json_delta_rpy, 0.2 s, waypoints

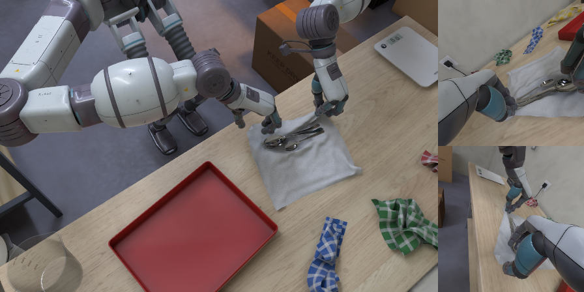R 649 -57 909, 0 0 -100, 64 77 0, 43, tips 21 26 154, 30 90 155, 5 90 155. L 720 132 902, 0 -1 -100, -100 3 0, 0, tips 19 -51 153, 31 -58 153, 7 -64 155. Base. Camera 1067 -472 1790, -41 29 -87, 58 81 0

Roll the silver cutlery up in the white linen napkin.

{"right": {"position": {"x": 3.5, "y": 7.3, "z": 0.2}, "rotation": {"roll": 0.0, "pitch": 0.1, "yaw": 8.5}, "thumb": {"thumb_x": 0.2, "thumb_y": -0.1, "thumb_z": 0.0}, "index": {"index_x": 0.0, "index_y": -0.4, "index_z": 0.0}, "middle": {"middle_x": 0.0, "middle_y": 0.1, "middle_z": 0.0}}, "left": {"position": {"x": -4.9, "y": -0.6, "z": -1.5}, "rotation": {"roll": 0.0, "pitch": -0.1, "yaw": 1.8}, "thumb": {"thumb_x": 6.8, "thumb_y": -33.3, "thumb_z": -15.1}, "index": {"index_x": -3.0, "index_y": 19.5, "index_z": -9.6}, "middle": {"middle_x": -0.4, "middle_y": 13.3, "middle_z": -6.6}}, "base": {"forward": 0.1, "left": -0.1, "turn_left": 0.0}}
